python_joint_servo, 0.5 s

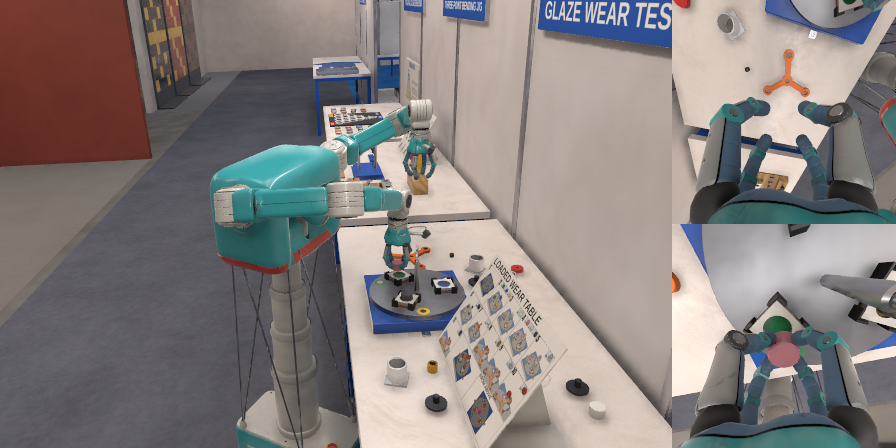R joints 102 9 -92 82 -79 71 28, 370 87 114, 0 -1 -100, -47 -88 1, 28, tips 0 -20 122, 20 0 122, 0 21 122, -21 0 122. L joints 80 85 -46 120 -65 107 -30, 346 330 334, 0 1 -100, 2 -100 -1, 46, tips 0 30 124, 29 0 123, 0 -29 123, -30 0 123. Torso joints 493. Base. Camera 978 -1339 897, -46 80 -38, 87 49 -4
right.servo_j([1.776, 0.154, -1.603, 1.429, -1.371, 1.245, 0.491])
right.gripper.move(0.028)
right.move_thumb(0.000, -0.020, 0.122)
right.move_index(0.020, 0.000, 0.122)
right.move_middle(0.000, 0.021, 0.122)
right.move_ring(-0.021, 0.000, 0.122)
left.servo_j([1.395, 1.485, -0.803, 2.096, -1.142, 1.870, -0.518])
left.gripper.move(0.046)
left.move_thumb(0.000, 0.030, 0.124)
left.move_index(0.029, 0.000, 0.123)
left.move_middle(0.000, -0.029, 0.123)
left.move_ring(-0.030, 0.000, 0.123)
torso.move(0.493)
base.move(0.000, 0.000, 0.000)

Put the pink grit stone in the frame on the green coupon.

right.servo_j([1.764, 0.125, -1.613, 1.397, -1.384, 1.234, 0.492])
right.gripper.move(0.013)
right.move_thumb(0.000, -0.005, 0.115)
right.move_index(-0.002, 0.000, 0.111)
right.move_middle(0.000, -0.002, 0.110)
right.move_ring(0.002, 0.000, 0.111)
left.servo_j([1.394, 1.486, -0.803, 2.096, -1.142, 1.869, -0.519])
left.move_middle(0.000, -0.030, 0.123)
